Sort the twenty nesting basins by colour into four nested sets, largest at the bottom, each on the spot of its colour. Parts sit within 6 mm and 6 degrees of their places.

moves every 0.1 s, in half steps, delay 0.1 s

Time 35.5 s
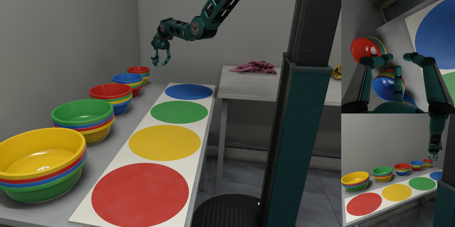C524 R487586623489597523539526412028t500478652i520511653m481511652e535532539

R486508502
hold
hold
hold
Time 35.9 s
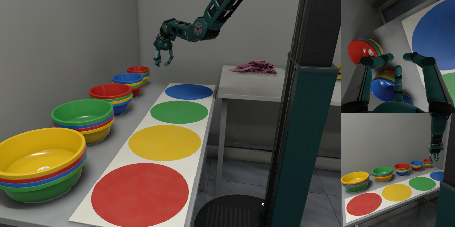C524 R485588623490597523539525411028t500478652i520511653m481511652e535532539

hold
hold
hold
hold
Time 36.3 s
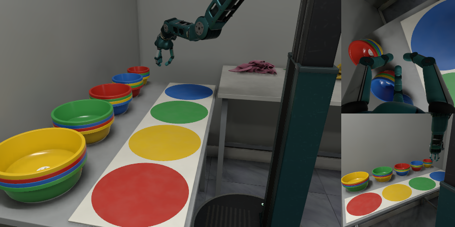C524 R486587623489597523539526411028t500478652i520511653m481511652e535532539

hold
R495496472500510500500t500499500i501500500
R488494442500522500500
R482496420498530498500t500499500
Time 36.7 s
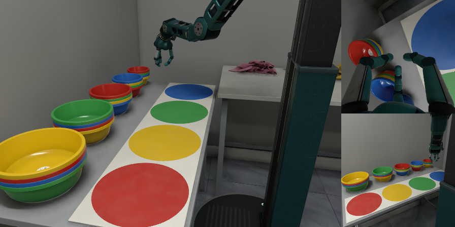C524 R485587619491597524534525409028t500478652i520511653m481511652e535535534

R475498411498536498500
R473500405498538498500
R477500405496538498500
R477498405496538500500
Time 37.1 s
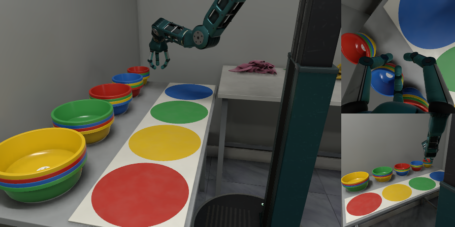C524 R480586600498597524509524403029t500477652i520512653m481511652e531540522

R475498403496536500500
R475500401496536498500
R475502399496538498500
R473502395496538500500
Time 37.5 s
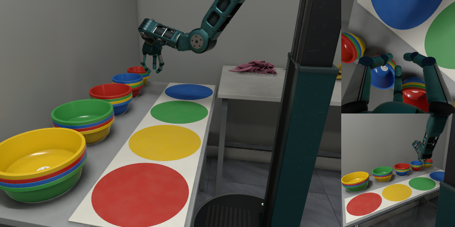C524 R476586578504597522482523404029t500477652i520512653m481511652e526540514

R473500393496534500500
R475500393496530498500
R473500393494524498500
R473500393494514500500
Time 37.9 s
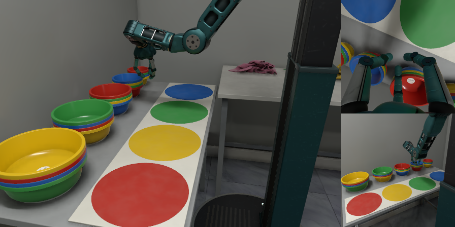C524 R471586558508598520461521411029t500477652i520512653m481511652e521539507

R475500393496500500500
R475500393496484500500
R477500397496472500500
R479500405496466500500
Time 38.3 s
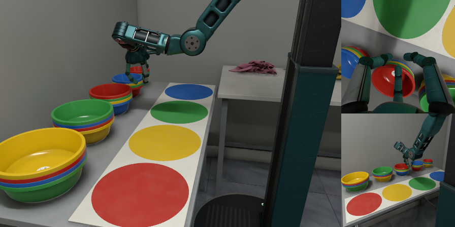C524 R465586531507598518462519409029t500477652i520512653m481511652e520540495

R480500415496464500500
R482500420496462500500
R484502426496462500500
R484500428496464500500
